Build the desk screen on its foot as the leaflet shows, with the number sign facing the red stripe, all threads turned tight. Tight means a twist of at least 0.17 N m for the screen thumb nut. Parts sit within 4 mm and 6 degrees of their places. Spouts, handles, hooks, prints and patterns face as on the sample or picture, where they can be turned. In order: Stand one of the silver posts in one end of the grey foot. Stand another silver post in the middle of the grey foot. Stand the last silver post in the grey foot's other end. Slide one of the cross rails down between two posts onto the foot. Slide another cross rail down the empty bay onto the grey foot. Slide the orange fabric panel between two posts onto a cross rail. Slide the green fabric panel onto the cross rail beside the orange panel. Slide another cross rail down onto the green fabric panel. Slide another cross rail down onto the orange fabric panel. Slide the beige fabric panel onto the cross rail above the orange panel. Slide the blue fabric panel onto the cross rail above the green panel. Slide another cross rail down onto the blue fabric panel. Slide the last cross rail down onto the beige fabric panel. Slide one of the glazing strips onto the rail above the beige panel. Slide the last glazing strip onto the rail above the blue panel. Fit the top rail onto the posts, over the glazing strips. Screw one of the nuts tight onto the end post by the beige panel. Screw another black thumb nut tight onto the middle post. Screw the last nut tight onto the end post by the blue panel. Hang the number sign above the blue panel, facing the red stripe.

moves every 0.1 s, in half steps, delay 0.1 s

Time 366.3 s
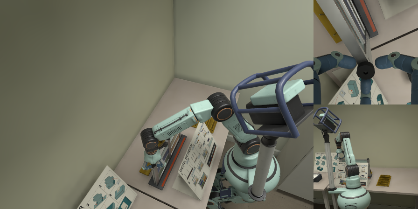C546 R480754382499600499533499405034t500475633i522512632m479512632e561666402

R500500500500394500500
R500500500500402500500
R500500500500438500500
R500500500500478500500
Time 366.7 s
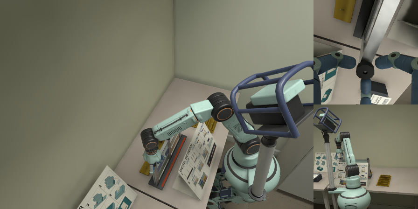C546 R480754382499600500588501452034t500475633i522512632m479512632e561666402

hold
hold
R500500500500502500500t500506500i496498500m504498500
R500500500500506500500
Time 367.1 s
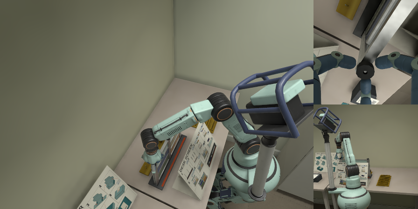C546 R480754382499600499590501456033t500475633i522512632m479512632e561666402

R500500500500520500500i496498500
R500500500500538500500t500500499i498499499m501499499
R500500500500566500500t500501498i497498498m503497498
R500500500500592500500m503498498
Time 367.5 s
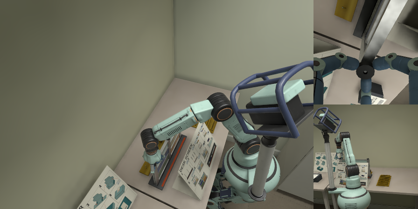C546 R480754382499600500578500438025t500479632i518510632m482511632e561666402

R500500500500604500500
R500500500500604500500t500502499i497499498m503497498
R500500500500606500500i496498498m504496498
R500498500500606500500t500503499m504496497
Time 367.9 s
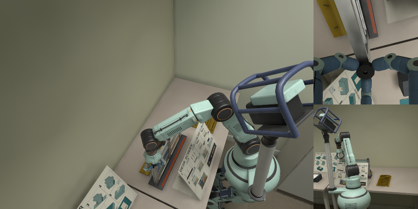C546 R480754382499600500513500401024t500480631i517509631m483511632e561666402

R499498502498608499500i495497497m505496496
R499500502498606499500t500504498m506496496
R502500501500604500500
R502498501500604500500m505495497
